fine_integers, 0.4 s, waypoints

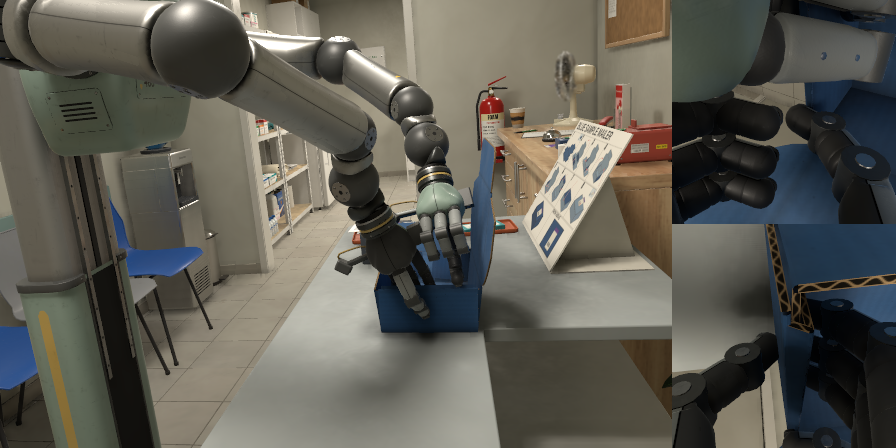R 569 -119 47, 37 11 -92, -4 99 10, 3, tips 0 -10 143, 23 11 145, 0 11 146, -23 11 145. L 623 -120 104, 14 -58 -80, 18 81 -56, 4, tips 0 10 149, 23 -11 108, 0 -11 108, -23 -11 109. Base. Camera 604 -986 393, -18 96 -22, 98 16 -10
56919,-11875,4731,-338,27520,1451,331,0,-1035,14286,2303,1096,14460,0,1065,14569,-2303,1052,14535,62348,-11967,10396,1891,28103,-8944,404,0,1049,14873,2303,-1112,10816,0,-1125,10841,-2303,-1094,10863,0,0,0

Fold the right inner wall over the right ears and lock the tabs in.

56901,-12096,4740,-281,27514,1403,0,0,-425,14016,2303,537,14171,0,409,14285,-2303,209,14145,62536,-10947,8341,2038,28123,-8898,0,0,392,14719,2303,-1124,10808,0,-1120,10857,-2303,-1106,10856,-5,-6,-5
